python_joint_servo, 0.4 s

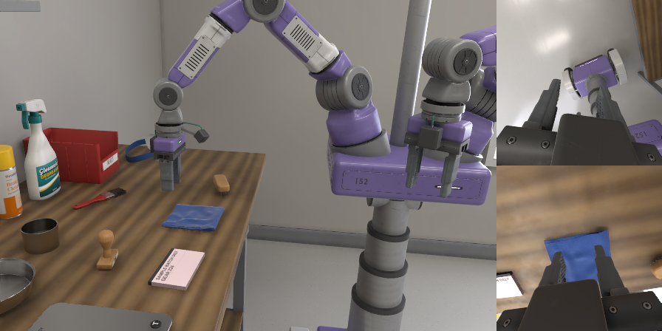R joints 44 27 -29 100 9 38 19, 209 -592 991, 1 0 -100, -100 5 -1, 42. L joints 2 50 50 98 -55 74 35, 420 -42 1113, 0 0 -100, -58 -82 0, 51. Torso joints 337. Camera 1186 -284 1404, -93 -11 -34, -13 99 3
right.servo_j([0.768, 0.467, -0.498, 1.738, 0.149, 0.660, 0.333])
right.gripper.move(0.042)
left.servo_j([0.037, 0.876, 0.881, 1.708, -0.952, 1.288, 0.608])
left.gripper.move(0.051)
torso.move(0.337)

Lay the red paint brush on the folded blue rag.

right.servo_j([0.841, 0.516, -0.487, 1.546, 0.173, 0.799, 0.287])
